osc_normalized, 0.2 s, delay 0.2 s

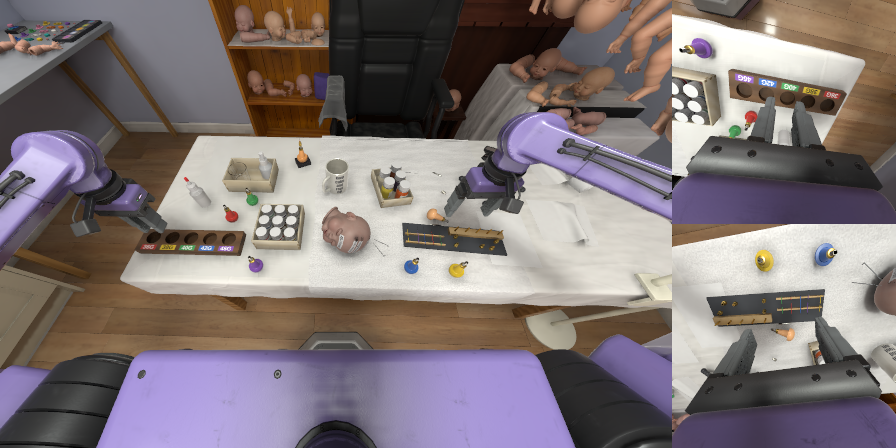R 444 -328 197, 0 0 -100, -2 100 0, 83. L 400 438 194, 0 0 -100, 2 100 0, 26. Base. Head 0 58. Camera 119 0 651, 53 0 -85, 0 -100 0

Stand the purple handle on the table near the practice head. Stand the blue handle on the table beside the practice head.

[-0.117, 0.155, -0.091, -0.001, -0.002, 0.584, 0.44, -0.045, -0.295, -0.081, 0.002, 0.000, -0.598, 0.44, 0.000, 0.000, 0.000, 0.000, 0.000]
